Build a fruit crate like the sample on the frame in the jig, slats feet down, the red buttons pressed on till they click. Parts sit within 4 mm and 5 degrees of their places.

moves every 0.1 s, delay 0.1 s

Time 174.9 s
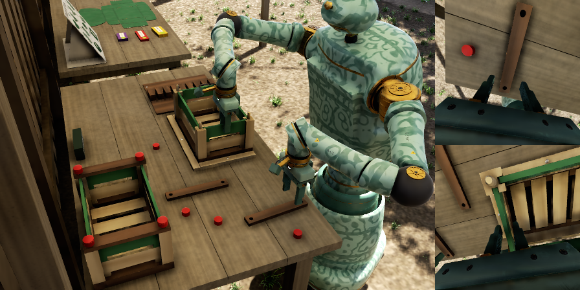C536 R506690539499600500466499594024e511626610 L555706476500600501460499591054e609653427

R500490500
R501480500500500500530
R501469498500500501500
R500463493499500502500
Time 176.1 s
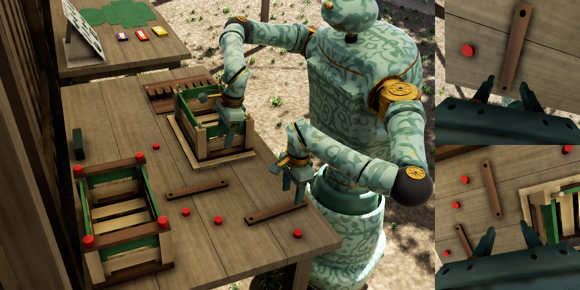C536 R503685510481598494466499594054e517623587 L555706476500600501460499591054e609653427

R490541476497500507500
R490539484497500506500
R492531491
R494521496
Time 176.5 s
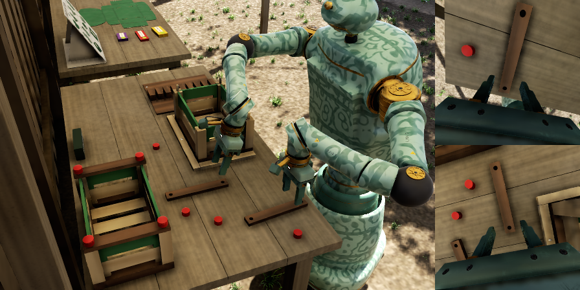C536 R500701501472596491466499594054e520634577 L555706476500600501460499591054e609653427

R496513499
R498508500
hold
hold
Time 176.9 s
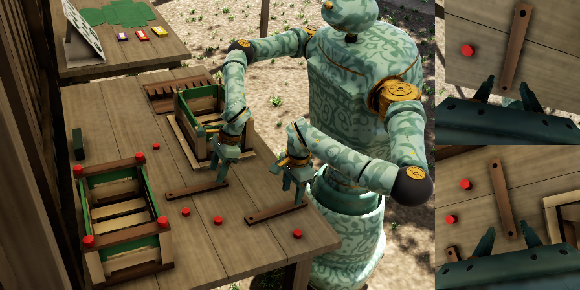C536 R498707500471595490466500594054e520638576 L555706476500600501460499591054e609653427

hold
R496504499 L501492500
R491510497 L501486500
R490515497 L500490501
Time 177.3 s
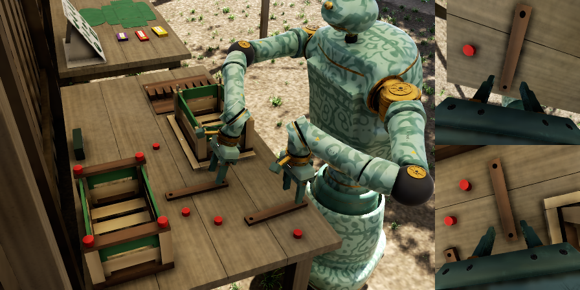C536 R496709500471595490466500594054e520639575 L555704476500600501460499592054e609652427

R492517497
R494515498 L501504500
R496512499 L501509500
R498507499 L501509500
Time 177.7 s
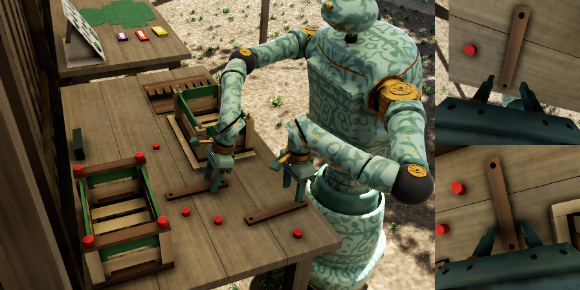C536 R493716499471595490466499594054e521645573 L555704476500600501460499591054e609652427

R499505500 L500506500
R500502500
hold
hold
R500500500500499500460
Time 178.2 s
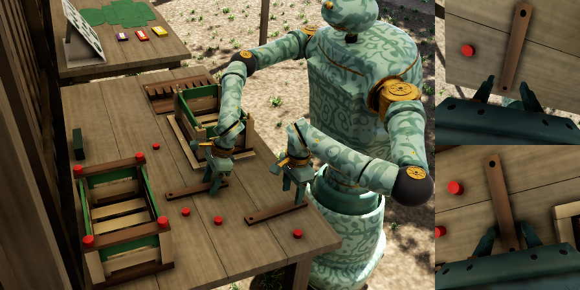C536 R493718498471595490466499594054e522646572 L555706476500600501460499591054e609653427

R500500500500499500460
R500500500500500500460
R501500500499500500490
R501498500499500500490
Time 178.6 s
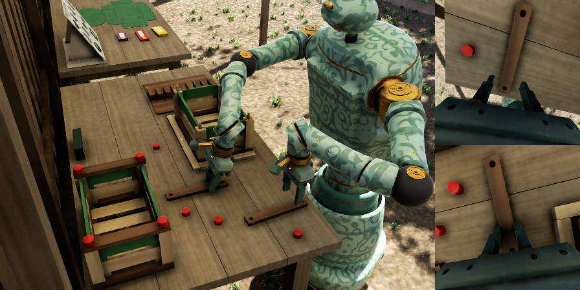C536 R492718498471595490465499594029e522646572 L555706476500600501460499592054e609653427

R500490500500500500490e499497502
R500479500e498491503
R501466502
R501455504
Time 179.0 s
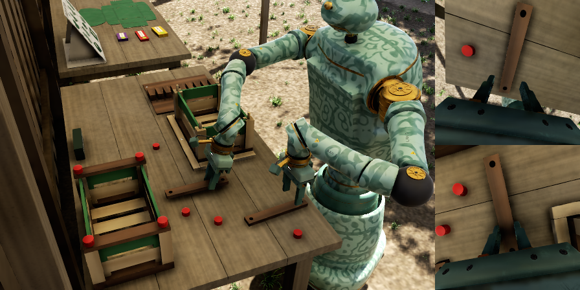C536 R492713498471595490465500594029e521644573 L555706476500600501460499591054e609653427

R501449507
R501448511 L501500501
R501450517
R500452523
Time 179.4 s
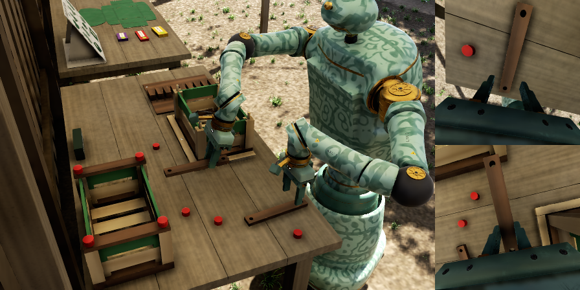C536 R493693501471595490466500594029e520631578 L555706476500600501460499591054e609653427

R500456531500499500500
R500461537
R500468543
R500474547
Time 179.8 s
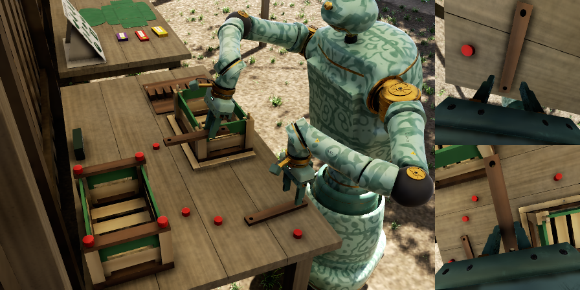C536 R493674514471595489465500594029e517618591 L555706476500600501460499591054e609653427

R500480550
R499484551e497493550
R499489553
R499493554
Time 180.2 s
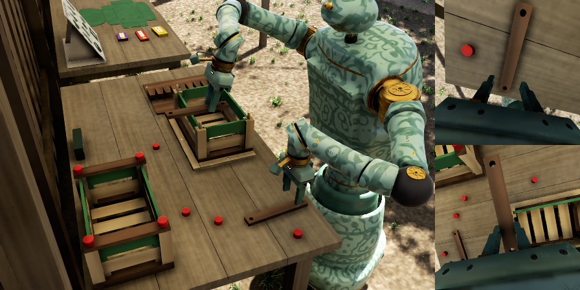C536 R493664534471595489465500594029e515612612 L555706476500600501460499591054e609653427

R499496555501500500500
R500498555
R500501554
R499503555
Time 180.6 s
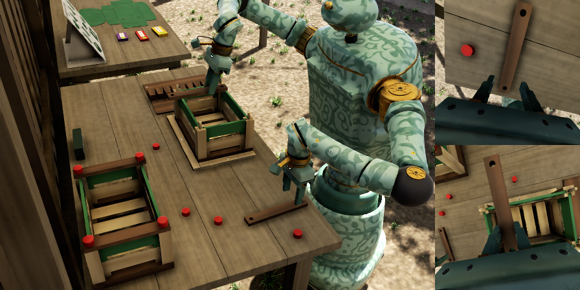C536 R493662557471595489465500594029e518612635 L555706476500600501460499591054e609653427

R499505554
R499506554
R499508554
R500510553
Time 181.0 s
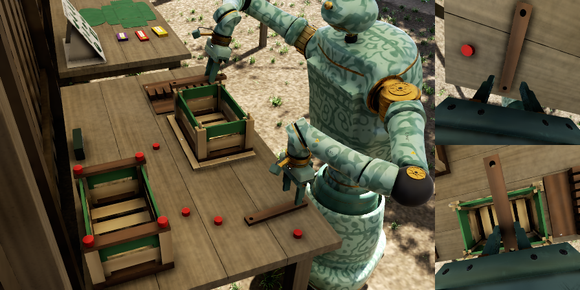C536 R492664578472595489464500593029e525617656 L555706476500600501460499591054e609653427

R500513550
R499515544
R499516530
R500516516
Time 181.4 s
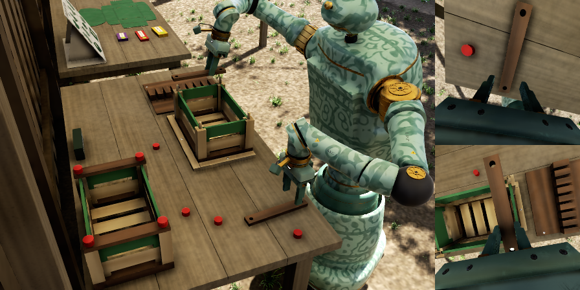C536 R492669601472595489464500593029e536626673 L555706476500600501460499591054e609653427

R500513507
R500508502
R500504500
hold
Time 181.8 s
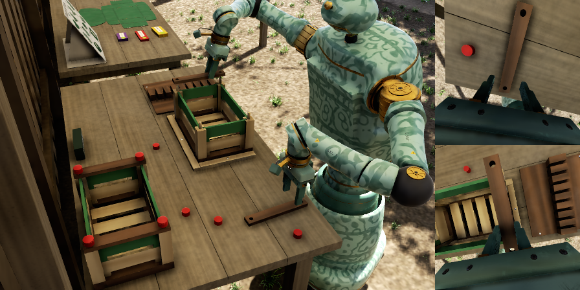C536 R492675606472596490465500593029e538630676 L555706476500600501460499591054e609653427

hold
hold
R501501500500501500500
R502503500
R502505500500501500500
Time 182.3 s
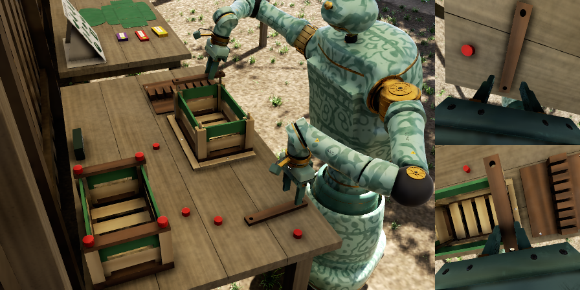C536 R492675605472596490465500594029e538630676 L555706476500600501460499591054e609653427

R501505500
R500506500
R500506500
R501505500
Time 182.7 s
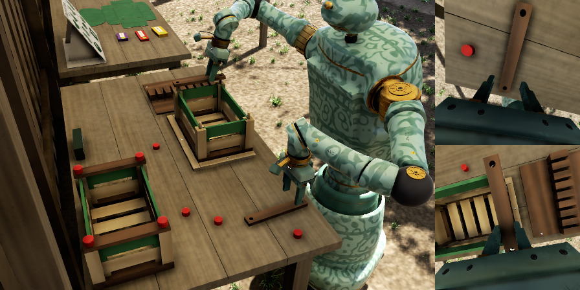C536 R492678605472596490466500594029e538631676 L555706476500600501460499591054e609653427

R501504500
R501503500
hold
hold
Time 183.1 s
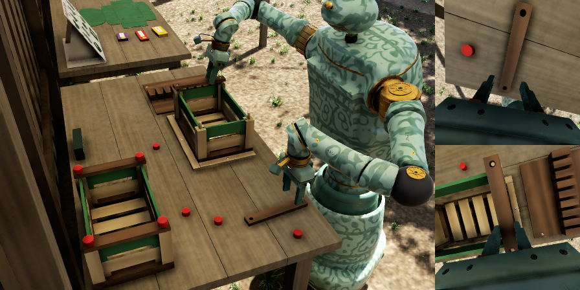C536 R493680605472596490466500594029e538631676 L555706476500600501460499591054e609653427

hold
R500503500 L497509499
R500507500 L493518498
R500508500 L495522498500499500500
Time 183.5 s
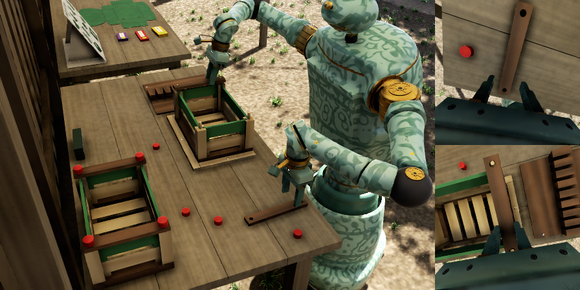C536 R493681605472596490466500594029e538632676 L554709476500600501460499591054e609654427

R501506500500500500515 L498521499
L500515500
L501509500
R500500500
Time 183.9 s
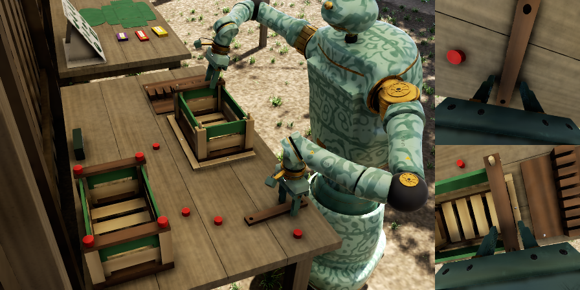C536 R493683605472596490466500594044e538632676 L553717476500600501459499591054e608658428

R500499501 L501501500500500500460
R503492501 L500499500500500500460
R505484502500501500522 L500499500500500500460
R505482502500505500500
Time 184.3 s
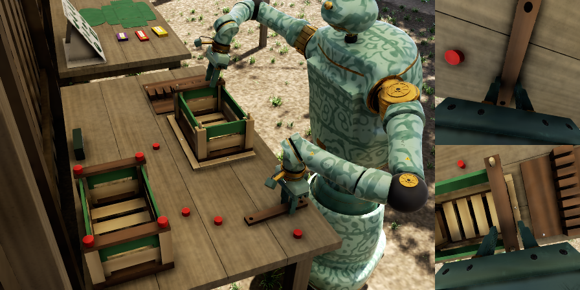C536 R493681606472596490466500594044e538632677 L553717476500600501459499591029e608659428

R505484503500510500500 L501498500
R504487503500514500500 L501490501
R503489503500517500500 L500479502
R503491503500517499500 L496468508
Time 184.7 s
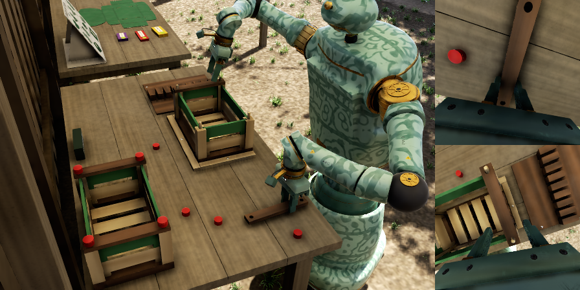C536 R495675607471596494479500598066e538630676 L553716476500600501459499591029e608658428

R503491503500517499500 L492460515
R503492504500517500500e498489494 L487459524500501500500
R504493505500517500500e499491496 L483462532
R503497504500515499500 L480466537500501500500
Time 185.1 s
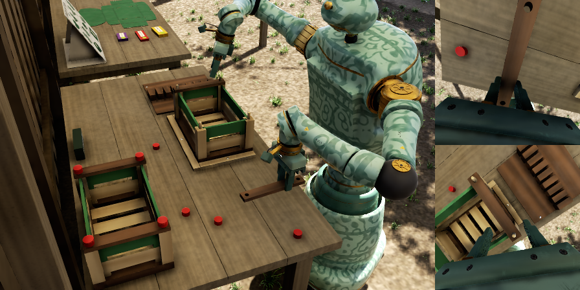C536 R496671608471596502508500600066e537627674 L549698484500600501460499591029e600650429

R502502503500512499500 L479470539
R501505502500508500500 L479473541501501500500
R501505501500504500500 L479474541
L478475542500501501500e464482532
